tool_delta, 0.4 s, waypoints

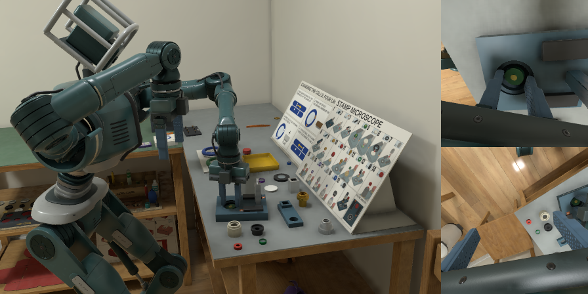R -132 328 952, 0 100 -1, 20 1 98, 110. L -1 582 1149, -1 100 0, 95 0 -33, 33. Base. Camera 616, -2 33 94, 100 5 0

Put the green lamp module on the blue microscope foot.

R500500500 L501500491
